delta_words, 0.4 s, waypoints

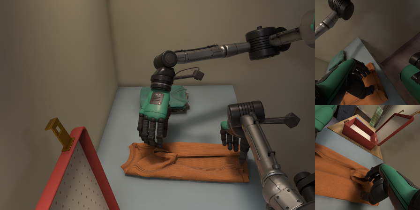R -17 571 742, -1 100 -7, -31 -7 -95, 37, tips 15 21 124, 21 72 125, 4 73 126, -13 73 122, -28 75 109. L 195 579 672, 1 100 0, -13 0 -99, 33, tips 15 -23 124, 21 -71 125, 4 -71 125, -12 -71 122, -28 -73 110. Base. Camera 630, -3 53 85, 100 5 0

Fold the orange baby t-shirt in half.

R right 37 up 37 away 16 tipaway 2 cw 5 tipright 1 open 1t500500500i500499500m500500500r500499500l500499500 L right 1 up 32 near 7 ccw 6 open 1t500500500i500500500m500500500r500500500l500500500 B500500500
